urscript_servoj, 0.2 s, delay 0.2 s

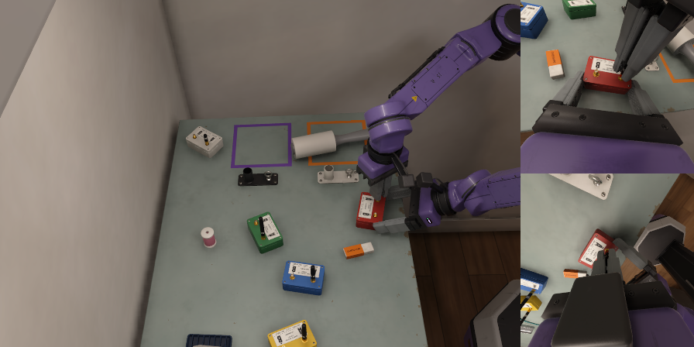R joints 113 14 65 68 87 98 -108, 587 -65 861, 0 0 -100, -82 -58 0, 8. L joints 135 -12 37 106 -120 -51 -29, 575 -42 822, 85 -15 -51, -17 -98 -1, 79. Torso joints 588. Base. Camera 703 692 1815, 12 -64 -76, -99 -8 -8
servoj([1.9659, 0.2480, 1.1391, 1.1891, 1.5232, 1.7178, -1.8890]) # right
rq_move(235) # right
servoj([2.3597, -0.2009, 0.6484, 1.8498, -2.0941, -0.8937, -0.4978]) # left
rq_move(39) # left
set_torso([0.588])
set_base([0.000, 0.000, 0.0000])

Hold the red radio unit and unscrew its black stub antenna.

servoj([1.9632, 0.2489, 1.1448, 1.1881, 1.5160, 1.7250, -1.3831]) # right
rq_move(194) # right
servoj([2.3591, -0.2009, 0.6485, 1.8495, -2.0959, -0.8930, -0.4978]) # left
rq_move(66) # left
set_base([0.000, 0.000, -0.0001])
